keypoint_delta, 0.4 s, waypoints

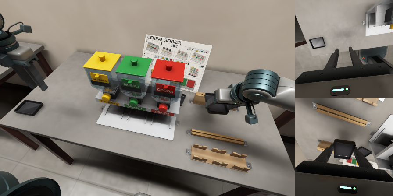R 314 496 394, 5 90 44, -100 1 10, 83. L -443 399 421, 1 100 0, 97 -1 -23, 43. Base. Camera 636, 0 75 66, 100 0 0

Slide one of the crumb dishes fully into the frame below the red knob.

R361546418496500491518500503 L500500500 B500500500
